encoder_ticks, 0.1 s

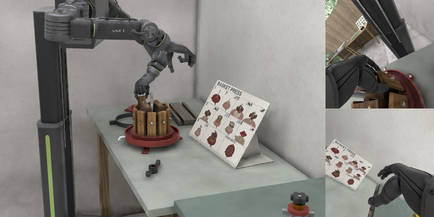R joints 84 90 -89 117 90 -33 4, 492 -330 450, 20 19 -96, 89 38 26, 59, tips 12 4 105, 20 75 105, 6 75 106, -9 34 55, -18 33 50. L joints 43 45 -81 112 88 -70 -80, 282 99 200, -1 0 -100, 73 68 -1, 21, tips 13 -16 104, 13 -62 105, 6 -38 53, -9 -36 47, -18 -35 43. Torso joints 920. Base. Camera 605 -2062 847, -10 95 -31, 99 11 1
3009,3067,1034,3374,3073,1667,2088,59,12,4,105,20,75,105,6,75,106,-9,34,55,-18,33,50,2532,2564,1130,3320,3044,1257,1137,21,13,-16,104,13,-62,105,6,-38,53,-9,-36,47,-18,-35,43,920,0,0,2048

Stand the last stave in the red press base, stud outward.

3009,3067,1034,3374,3073,1667,2088,59,12,4,105,20,75,105,6,75,106,-9,34,55,-18,33,49,2532,2565,1130,3321,3043,1257,1138,6,14,-28,102,15,-50,103,6,-38,52,-9,-36,47,-18,-35,42,920,0,0,2048
